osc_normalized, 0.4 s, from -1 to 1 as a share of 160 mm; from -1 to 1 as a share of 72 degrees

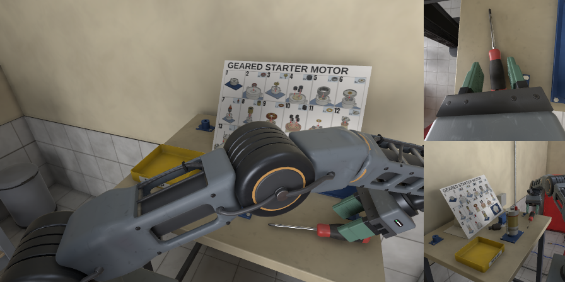R 364 -400 49, -9 71 -70, 99 12 0, 48. Base. Camera -63 -289 471, 80 32 -51, 34 -94 -6

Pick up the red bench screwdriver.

[-0.001, 0.022, -0.141, 0.000, 0.000, -0.004, -0.02, 0.000, 0.000, 0.000]
